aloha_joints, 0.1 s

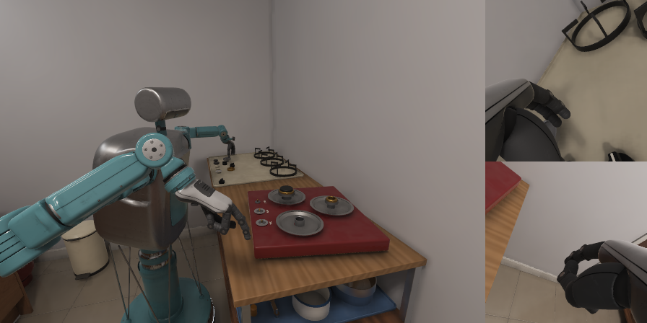R joints 124 102 -81 130 -97 85 -144, 403 -440 233, 0 0 -100, 99 -17 0, 0, tips 32 78 95, 29 110 121, 5 40 64. L joints 104 113 -95 83 61 -62 55, 281 787 90, 0 -1 -100, -25 -97 1, 72, tips 15 -3 124, 21 -90 125, 4 -90 125. Torso joints 194. Base. Camera 500 -856 529, -8 95 -29, 100 7 -5
[1.813, 1.968, -1.657, 1.453, 1.071, -1.078, 0.954, 0.75, 0.015, -0.003, 0.124, 0.021, -0.090, 0.125, 0.004, -0.090, 0.125, 2.165, 1.782, -1.412, 2.262, -1.690, 1.489, -2.513, 0.00, 0.032, 0.078, 0.095, 0.029, 0.110, 0.121, 0.005, 0.040, 0.064, 0.194, 0.000, 0.000, 0.000]

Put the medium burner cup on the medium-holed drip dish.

[1.806, 1.898, -1.688, 1.196, 1.134, -0.995, 0.861, 0.75, 0.015, -0.003, 0.124, 0.021, -0.090, 0.125, 0.004, -0.090, 0.125, 2.165, 1.781, -1.412, 2.262, -1.690, 1.490, -2.513, 0.00, 0.032, 0.078, 0.095, 0.029, 0.110, 0.121, 0.005, 0.040, 0.064, 0.194, 0.000, 0.000, 0.000]
